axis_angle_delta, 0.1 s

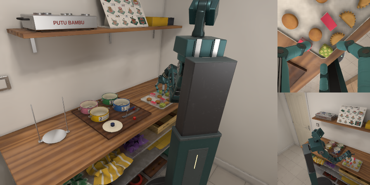R 537 -34 122, 0 0 -100, -70 -72 0, 64, tips 0 -40 152, 35 20 152, -35 20 152. Base. Camera -792 465 760, 89 -19 -42, -19 -98 4

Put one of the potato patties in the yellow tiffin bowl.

position: 0.0 0.0 -1.0; gripper: 6.4; thumb: 0.0 0.0 -0.1; index: 0.0 0.0 0.0; middle: 0.0 0.0 0.0
base: 0.0 0.0 0.0
